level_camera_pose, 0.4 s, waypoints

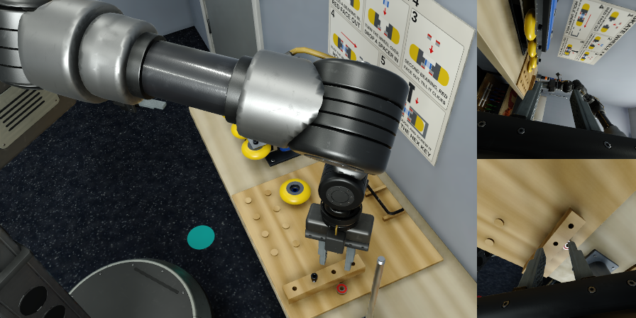R 84 795 432, -5 99 -14, 94 0 -33, 36. L -297 722 875, 91 0 -41, 0 -100 0, 46. Camera 1605, -10 74 66, 99 13 0
R521699358495599486594500467036 L426681469591500459500400500046

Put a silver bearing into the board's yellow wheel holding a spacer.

R523701350504599483597500524036
